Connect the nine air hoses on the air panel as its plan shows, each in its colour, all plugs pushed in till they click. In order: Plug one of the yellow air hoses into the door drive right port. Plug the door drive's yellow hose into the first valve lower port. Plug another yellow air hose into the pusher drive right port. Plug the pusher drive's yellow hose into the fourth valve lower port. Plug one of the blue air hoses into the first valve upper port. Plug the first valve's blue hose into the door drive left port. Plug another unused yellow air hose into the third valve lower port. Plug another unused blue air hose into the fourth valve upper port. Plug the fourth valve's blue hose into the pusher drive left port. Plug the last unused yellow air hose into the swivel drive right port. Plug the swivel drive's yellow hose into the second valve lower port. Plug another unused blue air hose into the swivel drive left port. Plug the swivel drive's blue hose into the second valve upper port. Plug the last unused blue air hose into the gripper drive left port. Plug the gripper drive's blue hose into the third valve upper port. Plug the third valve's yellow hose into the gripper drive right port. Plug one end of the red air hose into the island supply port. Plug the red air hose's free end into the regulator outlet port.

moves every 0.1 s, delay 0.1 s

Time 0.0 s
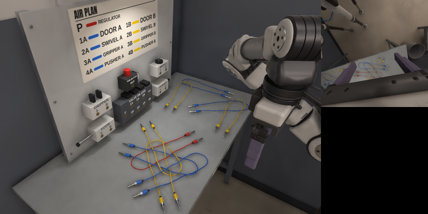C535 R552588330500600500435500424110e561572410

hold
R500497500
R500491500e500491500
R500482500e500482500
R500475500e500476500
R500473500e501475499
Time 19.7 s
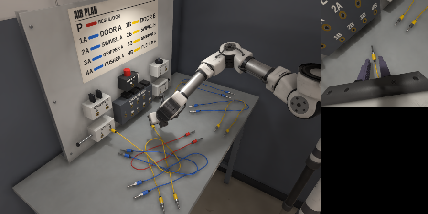C535 R491675461473577558591500541025e573595479

hold
hold
hold
hold
hold
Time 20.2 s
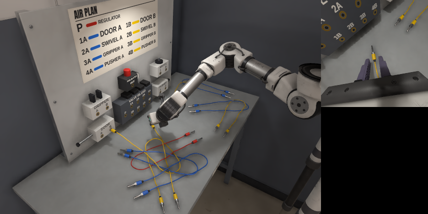C535 R491675461473577558591500541025e573595479

hold
hold
hold
hold
hold
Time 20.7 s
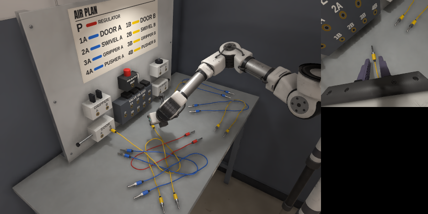C535 R491675461473577558591500541025e573595479

R498506503500500500496
R495513507
R493519511
R492522512
R494518510
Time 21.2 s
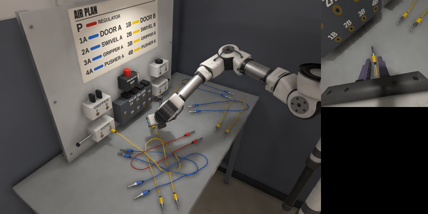C535 R489682465474577559591500541021e572600479

R496512507
R498505504
hold
hold
R500500500500499500479
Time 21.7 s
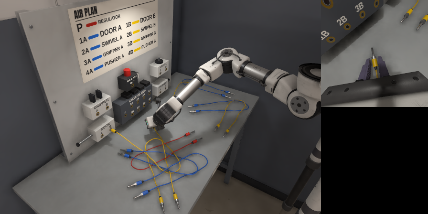C535 R488685467473577559591500541021e572602479

hold
hold
hold
hold
hold
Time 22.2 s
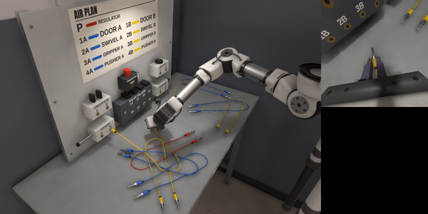C535 R488685467473577558591500542013e572602479

hold
hold
hold
hold
hold
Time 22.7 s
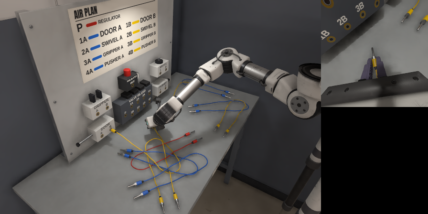C535 R488685467473577558591500542012e572602479

hold
R500495500
R500490500500499500500
R500484500500495500500
R498480499500491500500
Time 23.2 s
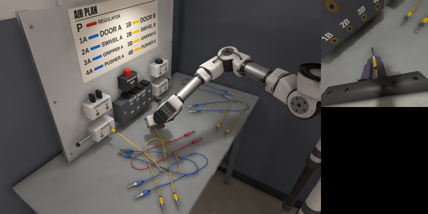C535 R488682467471577558590500545012e574599479

R496480498500487500500
R494483497500484500500
R491486494500482500500e511484504
R488488493500482501500
R485490492500482501500
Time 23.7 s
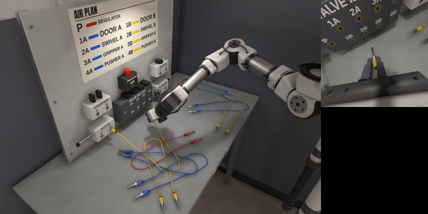C535 R484673465457576548574500568012e579591482

R484492492500483501500
R483495495500485500500
R483498500500489500500
R486501503500493500500
R490503504
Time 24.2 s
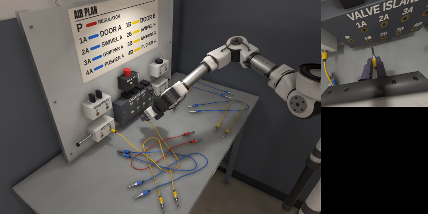C535 R475671464447576536556500583012e580591482

R494502503
R498501501
hold
hold
hold
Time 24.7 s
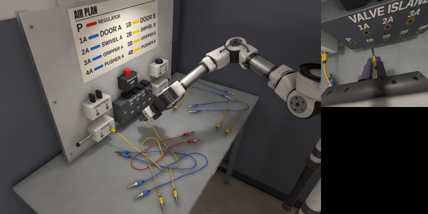C535 R474672464446576536556500583012e580591482

hold
R495500503501500501500
R490500506
R489500507
R490500507
